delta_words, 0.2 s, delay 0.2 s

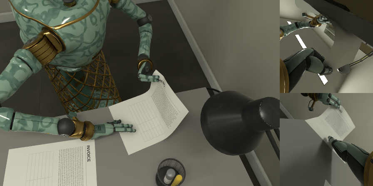R -101 782 312, 22 98 -5, 95 -20 24, 26, tips 47 87 63, 23 122 80, 4 129 85. L 65 647 486, 67 -44 -60, 74 30 61, 0, tips 11 -32 106, 16 -42 105, 4 -39 106. Camera 1505, 0 84 55, 100 0 0

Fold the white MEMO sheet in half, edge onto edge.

R left 2 down 3 near 1 tipleft 1 close 15i500500500m502492509 L left 50 up 9 near 27 tipaway 13 cw 3 tipright 25t503483494i500510496m500505498
